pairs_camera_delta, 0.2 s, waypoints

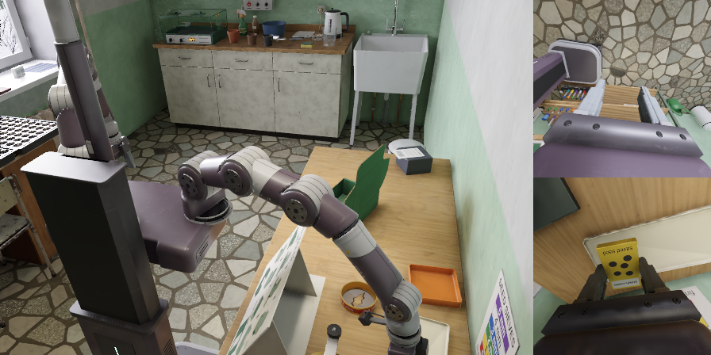R 315 441 926, 20 87 45, 46 -49 74, 57. L -537 -29 1580, 19 83 52, 34 -55 76, 59. Base. Camera 947, -5 -85 -52

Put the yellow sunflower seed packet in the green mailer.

R: position x=-9 y=-46 z=+26 rotation rx=+0.1 ry=+1.0 rz=+1.2 grip=-4 | L: position x=+0 y=+0 z=+0 | base forward=+0 left=+0 turn_left=+0.0
